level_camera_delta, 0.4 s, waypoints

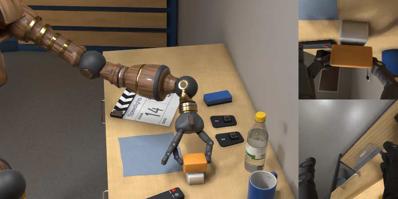R -333 1027 798, 0 100 0, 64 0 77, 126, tips 0 -75 145, 23 74 147, 0 74 147, -23 74 147. L 111 1052 1161, 5 64 -76, 100 1 8, 67, tips 0 49 145, 23 -88 141, 0 -36 147, -23 -90 140. Camera 1122, -1 58 82, 100 2 0

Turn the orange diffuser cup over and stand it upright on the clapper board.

R500500500 L507481531501484523485t500492500i500502501m500511499r500500500
